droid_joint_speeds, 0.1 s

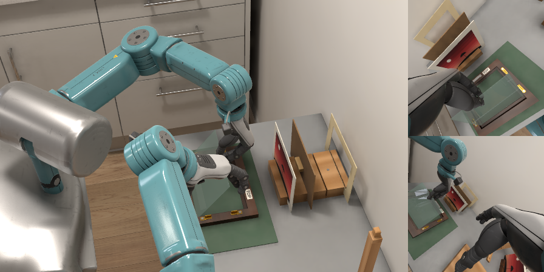R joints 145 34 -74 118 -83 97 -104, 446 -86 266, 0 0 -100, 98 19 0, 96, tips 15 -12 123, 21 106 124, 4 106 125. L joints 121 31 -86 93 99 -101 61, 521 135 107, -58 4 -81, -81 0 58, 0, tips 16 -41 125, 23 -52 126, 5 -54 125. Torso joints 120. Base. Camera 306 -767 1176, 13 67 -73, 97 -24 -4

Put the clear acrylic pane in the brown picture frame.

[0.00, -0.01, 0.00, 0.00, 0.00, 0.00, 0.01, 0.00, 0.000, 0.000, 0.000, 0.000, 0.000, 0.000, 0.000, 0.000, 0.000, -0.04, 0.03, 0.01, -0.01, 0.03, 0.02, -0.03, 1.00, 0.000, 0.000, 0.000, 0.000, 0.000, 0.000, 0.000, 0.000, 0.000, 0.000, 0.000, 0.000, 0.00]
